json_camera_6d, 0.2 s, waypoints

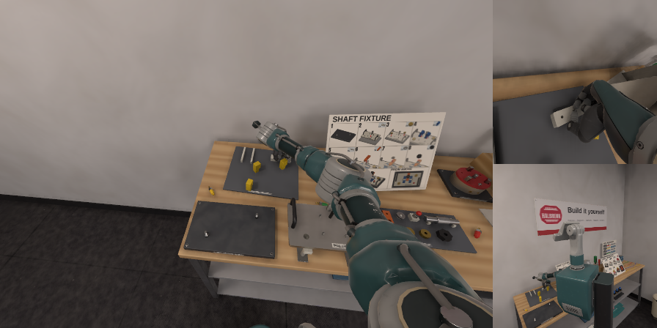R 159 -26 901, 0 67 74, 83 -41 37, 0, tips 17 34 106, 19 55 107, 6 44 74, -10 40 66, -21 39 59. Base. Head -20 47. Camera 663, 0 -68 -73
{"arm": {"position": [0.159, -0.026, 0.901], "rotation": [-0.554, -0.614, 0.563, 0.833, -0.411, 0.371], "gripper": 0.000, "thumb": [0.017, 0.034, 0.106], "index": [0.019, 0.055, 0.107], "middle": [0.006, 0.044, 0.074], "ring": [-0.010, 0.040, 0.066], "little": [-0.021, 0.039, 0.059]}, "base": [0.000, 0.000, 0.000], "head": [-0.349, 0.820]}

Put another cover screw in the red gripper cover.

{"arm": {"position": [0.157, -0.025, 0.901], "rotation": [-0.555, -0.612, 0.563, 0.832, -0.411, 0.374], "gripper": 0.000, "thumb": [0.018, 0.038, 0.105], "index": [0.019, 0.054, 0.106], "middle": [0.006, 0.044, 0.071], "ring": [-0.010, 0.040, 0.063], "little": [-0.021, 0.039, 0.056]}, "base": [0.000, 0.000, 0.000], "head": [-0.348, 0.820]}
